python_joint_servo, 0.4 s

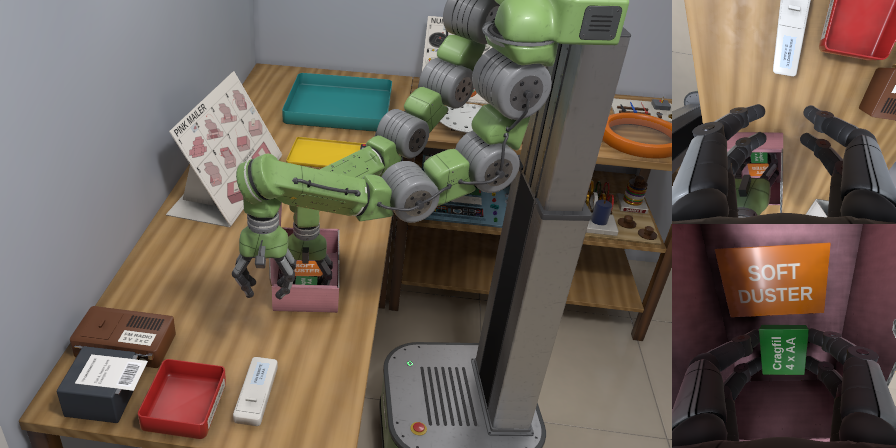R joints -43 26 21 41 146 107 10, 469 156 24, 0 -1 -100, -100 2 0, 47, tips 18 -31 146, 18 32 146, -18 30 146, -18 -32 147. L joints 18 9 54 49 122 145 -78, 547 352 178, 0 0 -100, 100 -3 0, 42, tips 18 29 147, 18 -29 147, -18 -29 146, -18 28 147. Torso joints 758. Base. Camera 441 1423 1070, -2 -82 -57, -100 1 3
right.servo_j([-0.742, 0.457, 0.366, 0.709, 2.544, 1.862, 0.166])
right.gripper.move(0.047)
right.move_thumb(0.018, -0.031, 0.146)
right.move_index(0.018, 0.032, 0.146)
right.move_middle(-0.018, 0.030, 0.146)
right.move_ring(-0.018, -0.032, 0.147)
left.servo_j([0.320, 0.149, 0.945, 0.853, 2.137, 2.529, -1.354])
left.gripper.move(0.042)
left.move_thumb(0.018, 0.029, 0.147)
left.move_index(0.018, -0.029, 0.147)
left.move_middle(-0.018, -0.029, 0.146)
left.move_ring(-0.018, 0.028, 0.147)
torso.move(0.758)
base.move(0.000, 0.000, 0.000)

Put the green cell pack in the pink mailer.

right.servo_j([-0.740, 0.459, 0.350, 0.707, 2.559, 1.834, 0.177])
right.gripper.move(0.032)
right.move_thumb(0.018, -0.020, 0.144)
right.move_index(0.018, 0.015, 0.142)
right.move_middle(-0.018, 0.014, 0.142)
right.move_ring(-0.018, -0.015, 0.143)
left.servo_j([0.321, 0.150, 0.944, 0.852, 2.137, 2.529, -1.354])
left.gripper.move(0.043)
left.move_middle(-0.018, -0.030, 0.146)
